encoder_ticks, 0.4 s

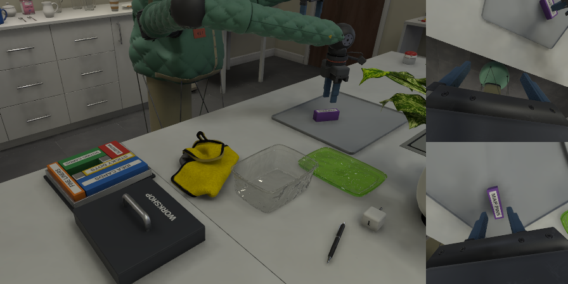R joints 109 29 -112 91 106 -77 3, 849 -84 96, 0 0 -100, 81 -59 0, 42. L joints 114 41 -90 115 -67 97 -105, 634 99 306, 0 0 -100, 0 -100 0, 110. Torso joints 467. Base. Camera 1334 -1222 573, -59 64 -50, 73 68 0
3283,2377,775,3078,3253,1168,2081,42,3350,2512,1029,3354,1289,3150,859,110,467,0,0,2048

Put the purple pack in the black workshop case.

3269,2377,772,3081,3240,1179,2085,42,3350,2512,1029,3354,1289,3150,859,110,467,0,0,2048
